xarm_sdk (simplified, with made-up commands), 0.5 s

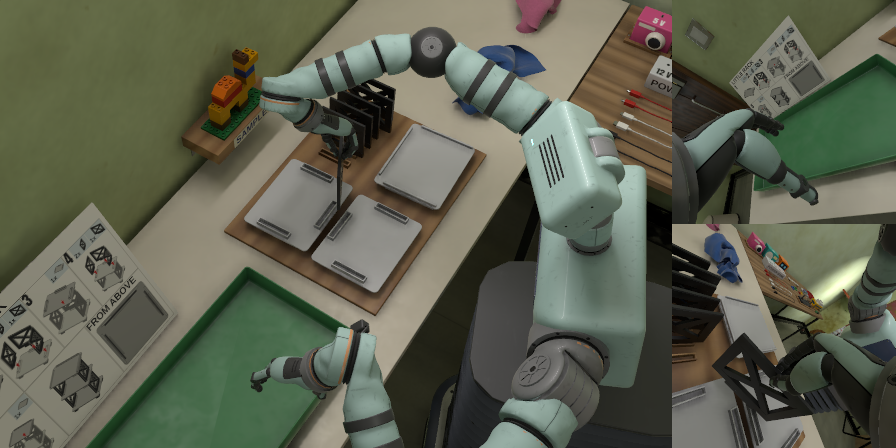R 520 -264 181, -10 3 -99, -97 -23 9, 2, tips 13 33 105, 17 48 105, 4 47 106. L 483 285 245, 0 0 -100, -100 0 0, 81, tips 13 10 103, 18 -89 104, 3 -90 105. Base. Camera 308 810 1478, 11 -57 -82, -98 -21 1
right.set_servo_cartesian([519.5, -263.7, 181.4, 175.1, 3.2, -76.8])
right.set_gripper_position(22)
right.move_thumb(12.9, 32.6, 104.8)
right.move_index(17.0, 47.7, 105.1)
right.move_middle(3.8, 46.9, 105.8)
left.set_servo_cartesian([482.7, 285.2, 244.6, 179.8, -0.1, -90.0])
left.set_gripper_position(850)
left.move_thumb(12.7, 10.3, 103.3)
left.move_index(17.8, -89.0, 104.3)
left.move_middle(3.5, -89.5, 105.2)
base.move(0.0, 0.0, 0.0)

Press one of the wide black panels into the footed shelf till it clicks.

right.set_servo_cartesian([506.3, -221.0, 182.0, 175.0, 4.5, -97.5])
right.set_gripper_position(0)
right.move_thumb(13.8, 46.9, 99.7)
right.move_index(16.8, 40.2, 102.2)
right.move_middle(4.0, 40.6, 103.0)
left.set_servo_cartesian([482.9, 285.1, 244.5, 179.8, 0.0, -90.0])
base.move(-0.1, 0.2, 0.0)
